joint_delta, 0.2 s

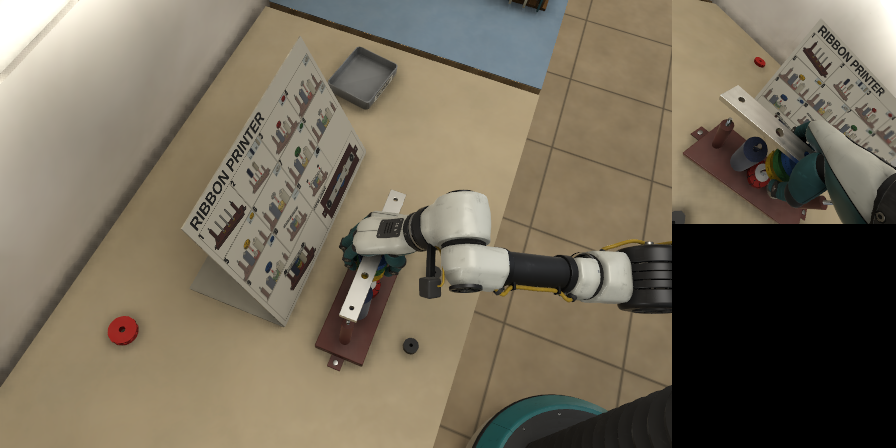R joints 24 17 84 3 -73 20, 562 -386 117, 0 0 -100, 93 -38 0, 43, tips 14 18 124, 22 76 125, 4 76 126, -12 70 122, -28 72 109. Torso joints 436. Base. Camera 698 -6 977, -9 -47 -88, -99 10 5

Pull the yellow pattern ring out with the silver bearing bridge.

R494507568506436505485t503527493i498483497m500490498r500500500l500500500 B500500500
